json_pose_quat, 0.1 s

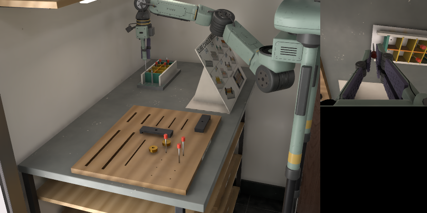R 839 -77 165, 0 0 -100, 22 -98 0, 9. Base. Camera -27 1396 690, 43 -80 -42, -89 -46 -3
{"arm": {"position": [0.839, -0.077, 0.165], "rotation": [0.000, 0.994, 0.109, -0.001], "gripper": 0.009}, "base": [0.000, 0.000, 0.000]}

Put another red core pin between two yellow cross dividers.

{"arm": {"position": [0.838, -0.075, 0.166], "rotation": [0.003, 0.994, 0.109, 0.000], "gripper": 0.000}, "base": [0.012, -0.020, -0.068]}
